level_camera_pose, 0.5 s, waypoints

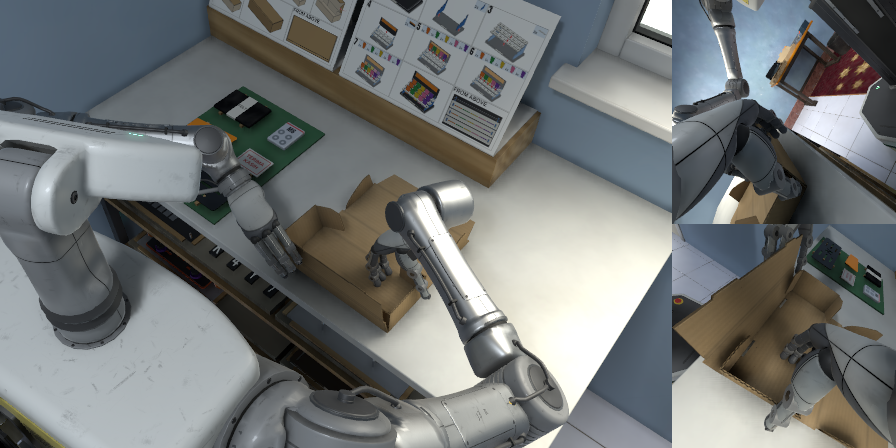R 132 1043 711, 16 95 -28, -76 30 58, 84, tips 9 -7 134, 25 93 135, 6 95 134, -11 91 131. L -97 1014 756, 44 89 -11, -39 30 87, 79, tips 11 -4 134, 24 -98 136, 6 -99 135, -12 -96 131. Base. Camera 1854, 1 77 64, 100 -1 0
R533761428516595472424530558084t500500500i500500500m500500500r500500500 L476754439544589489461530587079t500500500i500500500m500500500r500500500 B500500500

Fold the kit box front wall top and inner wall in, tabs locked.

R533762427516594471424531557083t500503500i500501500m500500501r500498500 L483751438545589497436535569079t500501500r500497500
